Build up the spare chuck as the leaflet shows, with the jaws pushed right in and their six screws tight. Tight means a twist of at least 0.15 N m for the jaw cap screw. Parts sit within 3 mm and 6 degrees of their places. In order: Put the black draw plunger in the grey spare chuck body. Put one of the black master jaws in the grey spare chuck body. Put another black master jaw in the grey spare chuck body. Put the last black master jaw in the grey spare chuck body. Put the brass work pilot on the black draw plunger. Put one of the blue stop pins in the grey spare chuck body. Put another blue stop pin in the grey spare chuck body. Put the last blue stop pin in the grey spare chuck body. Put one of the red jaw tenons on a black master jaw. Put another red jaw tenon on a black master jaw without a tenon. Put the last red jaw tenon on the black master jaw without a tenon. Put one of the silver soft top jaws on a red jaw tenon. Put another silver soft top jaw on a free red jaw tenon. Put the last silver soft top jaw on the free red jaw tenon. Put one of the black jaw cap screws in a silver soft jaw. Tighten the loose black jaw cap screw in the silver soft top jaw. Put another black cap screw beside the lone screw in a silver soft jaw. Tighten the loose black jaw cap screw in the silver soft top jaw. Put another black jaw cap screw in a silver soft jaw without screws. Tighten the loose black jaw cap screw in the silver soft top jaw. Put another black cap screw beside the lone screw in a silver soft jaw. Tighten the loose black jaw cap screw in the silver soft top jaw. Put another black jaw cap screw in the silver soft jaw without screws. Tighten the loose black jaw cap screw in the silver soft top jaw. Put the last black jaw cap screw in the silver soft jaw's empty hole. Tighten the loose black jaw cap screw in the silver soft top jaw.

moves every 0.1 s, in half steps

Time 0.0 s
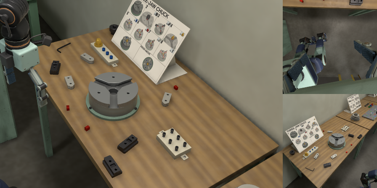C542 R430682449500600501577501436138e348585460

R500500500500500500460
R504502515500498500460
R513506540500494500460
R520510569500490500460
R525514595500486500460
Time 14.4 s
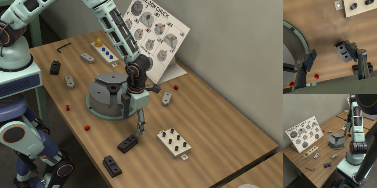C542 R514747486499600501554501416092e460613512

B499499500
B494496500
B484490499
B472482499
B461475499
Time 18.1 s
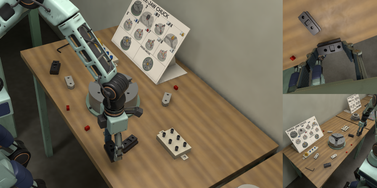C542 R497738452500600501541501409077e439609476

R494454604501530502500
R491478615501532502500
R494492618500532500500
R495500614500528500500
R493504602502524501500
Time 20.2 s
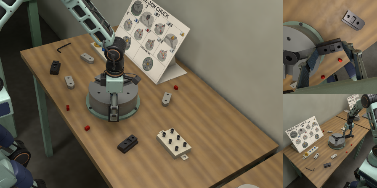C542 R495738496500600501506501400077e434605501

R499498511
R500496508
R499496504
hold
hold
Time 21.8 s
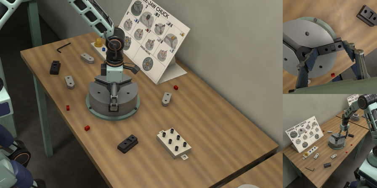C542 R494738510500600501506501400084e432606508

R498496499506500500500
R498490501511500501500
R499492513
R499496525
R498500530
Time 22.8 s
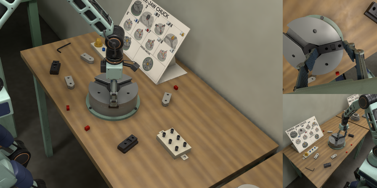C542 R493737515500600506506506400084e431605507

hold
hold
R505484488500504500500
R512470470498512501500
R524472437499524502500
R533486412499536502508
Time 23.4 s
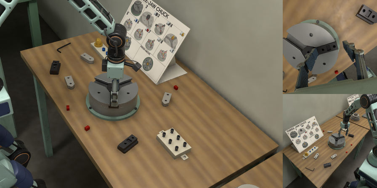C542 R496732509500600505496505400084e431604505

R541496395497546503500
R541500389496552501500
R541510389496552501500
R539526394496550501500
R534550414496546501500
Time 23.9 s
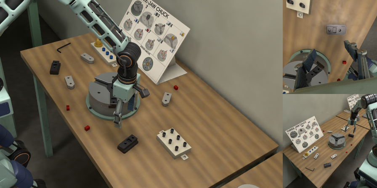C542 R507734480500600503452502412092e440610498

R525566435496540499500
R514564463496528499500
R504550486498516499500e525532508
R499528498
R501510502499502498500
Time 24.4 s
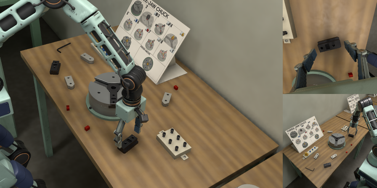C542 R510748470499600500433500426092e450621497

R500500500
hold
R500502500498500501503
R501512502
R501524502500500500493
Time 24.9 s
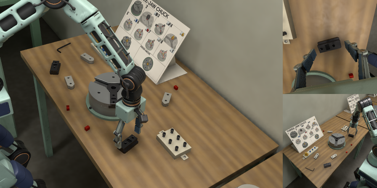C542 R510749470500600500433500426095e450621497

R502526499
R500522500
R500512500
R500504500
hold
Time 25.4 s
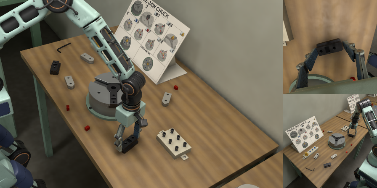C542 R510754470500600500433500426085e452624497

R500500500499500498479
hold
hold
hold
hold
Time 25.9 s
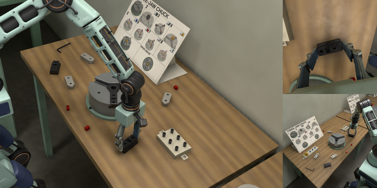C542 R510754470501600500433500426077e452624497

hold
R499474502
R500444508501502502500
R507412523500504500500
R511398545500506500500
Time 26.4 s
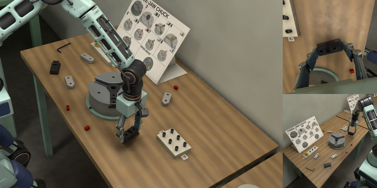C542 R511741474500600500431500428077e447618499

R514406573500508500500
R518424595500510500500
R521446612500510500500
R520464617500508500500
R523478625500508500500
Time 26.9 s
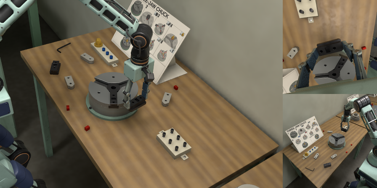C542 R516725502500600500425500434077e440614511

R523488625500510500500
R523496625501510498500
R522502623501510498500
R523508625502510499500
R522516623502508499500
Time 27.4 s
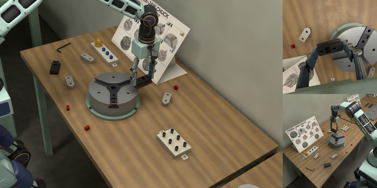C542 R523726535500600499419499441077e441623525

R521528611501506498500
R517538597501506498500
R512544565502506499500
R505542534502504499500
R503524510
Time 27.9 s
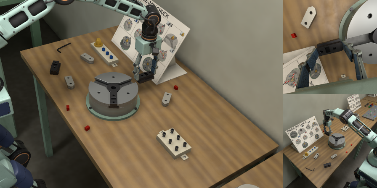C542 R526738554500600499416500445077e445638534

hold
hold
R499496498
hold
R496496495
R493498491500498500500
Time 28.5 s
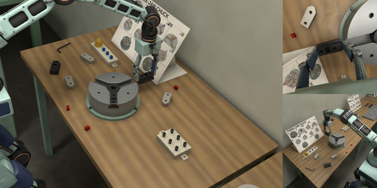C542 R526738554500600500416500445077e445638534

R492498492
R490498494
R490496494
R490496493
R490496493
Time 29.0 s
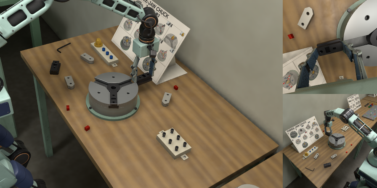C542 R524738552500600500417500444077e444635534

R490498494
R490500494
R490500494
R492498494
R495498495
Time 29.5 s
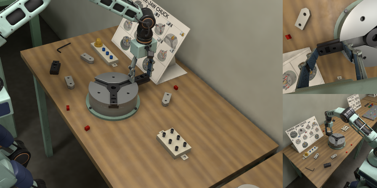C542 R521738550500600500417500444077e442633534

hold
hold
R487498489
R474498482
R461498473
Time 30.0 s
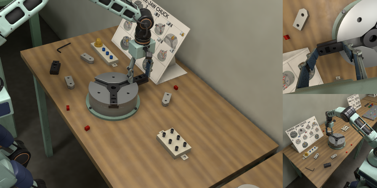C542 R519738549501600501417501444077e441630533

R459498472e474468503
R462498475
R472500481498500501514
R482500486498500501506
R493498496500500500500
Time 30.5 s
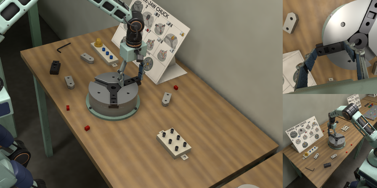C542 R511738543500600500417500445089e436623533

hold
hold
R500498500497500505500
R498492499494500508500
R489494491496500507500
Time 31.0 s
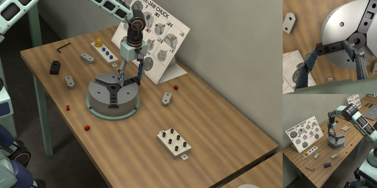C542 R510737543497600498417497445084e436624533

R479498485
R477500484500500500500
R483500490
hold
hold
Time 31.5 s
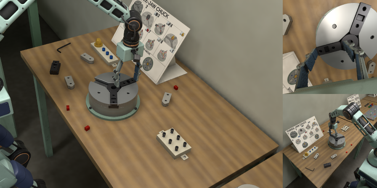C542 R506737540496600498417496445084e434621533

R499500498
hold
R498496499
R487482506500496500500
R468466513500490500500
R434464531500482500500
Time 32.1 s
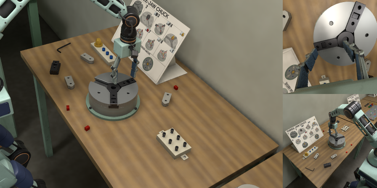C542 R501732542496600497420496441084e431618532

R409476546502476499508
R393488555502468499500
R387490555500464500500
R385494555500462500500
R385498557502462501500
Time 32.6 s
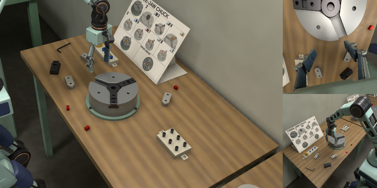C542 R472730557499600498442498418092e412605532

R387500557502462501500
R385502557502460501500
R387506555500460500500
R387512555500460500500
R387520555502462499500
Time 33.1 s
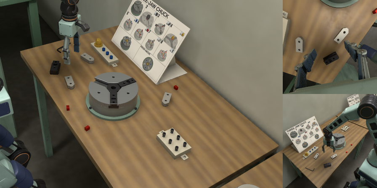C542 R441731572500600499476499403092e397599531

R394530553502466499500
R403548548502468501500
R422564539501472502500
R453564524500480500500
R480552510502488499500
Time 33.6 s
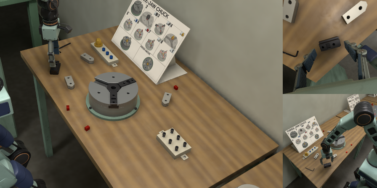C542 R421746582501600499501499400092e391603540

R494530502
hold
hold
hold
hold
hold
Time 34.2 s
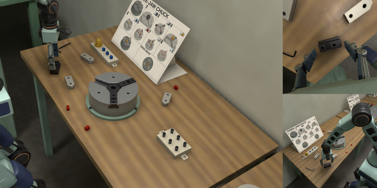C542 R421748582501600500502500400092e393605542

R502500501
hold
hold
hold
R501512498500500500503
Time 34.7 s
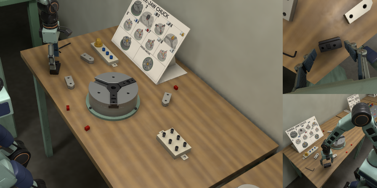C542 R421748582501600500502500400092e393605542

R501524498500500500493
R501528498
R499524498
hold
R500504500
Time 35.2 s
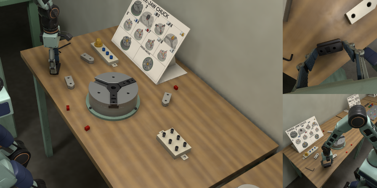C542 R421754581501600500502500400085e395608545

hold
R500500500500500500479
hold
hold
hold
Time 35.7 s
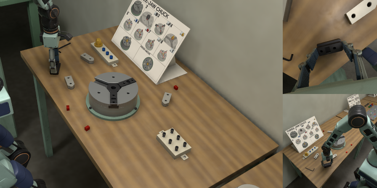C542 R421754582501600500502500400077e395608545

hold
hold
R501476498500492500500
R505450495500480500500
R522424483500466500500
R540414466500452500500
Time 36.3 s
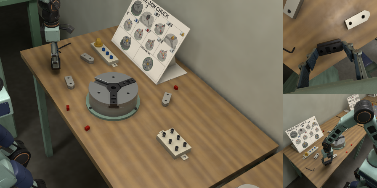C542 R424742579500600500522500402077e394603538

R561428445500440500500
R578454430500434500500
R587478424498432501500
R588492423500432500500
R583502425500436500500
